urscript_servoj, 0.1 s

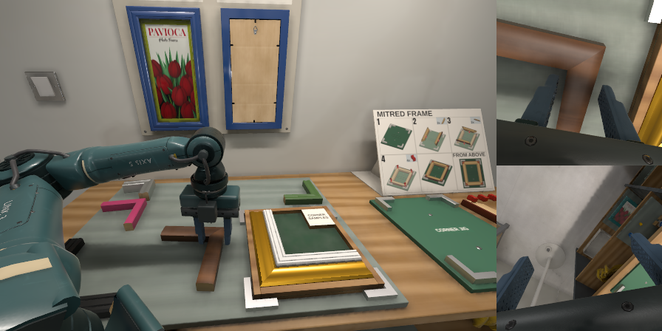R joints 3 141 23 86 -37 111 -164, 323 -355 337, 0 0 -100, 0 100 0, 110. L joints 112 80 -97 130 -78 99 86, 321 316 48, 0 0 -100, 57 -82 0, 46. Torso joints 254. Base. Head 37 24. Camera 103 56 367, 73 56 -40, 61 -79 0
servoj([0.0520, 2.4526, 0.4069, 1.4996, -0.6456, 1.9324, -2.8619]) # right
rq_move(0) # right
servoj([1.9599, 1.4000, -1.6907, 2.2684, -1.3532, 1.7330, 1.4935]) # left
rq_move(148) # left
set_torso([0.254])
set_base([0.000, 0.000, 0.0000])
set_head([0.6544, 0.4159])

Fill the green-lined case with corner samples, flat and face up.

servoj([1.9482, 1.4039, -1.6962, 2.2734, -1.3665, 1.7207, 1.4918]) # left
rq_move(160) # left
set_base([0.000, 0.000, 0.0002])
set_head([0.6531, 0.4159])
